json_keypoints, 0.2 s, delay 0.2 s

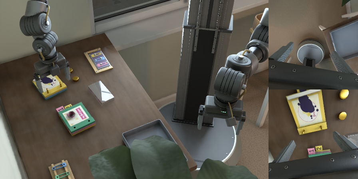R 312 -575 75, 0 0 -100, -73 69 0, 110. L 508 64 179, 0 0 -100, 0 -100 0, 110. Base. Camera 1330 -50 1181, -68 -13 -72, -19 98 -1
{"right": {"points": [311.9, -574.9, 194.8, 359.2, -619.1, 74.8, 265.0, -530.0, 74.9]}, "left": {"points": [508.1, 64.2, 299.4, 508.1, -0.8, 179.5, 508.1, 129.2, 179.4]}, "base": [0.0, 0.0, 0.000]}

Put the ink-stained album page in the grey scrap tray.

{"right": {"points": [300.7, -586.7, 193.9, 347.9, -630.8, 73.8, 253.5, -542.0, 74.1]}, "left": {"points": [508.6, 64.5, 299.1, 508.5, -0.5, 179.1, 508.5, 129.5, 179.1]}}
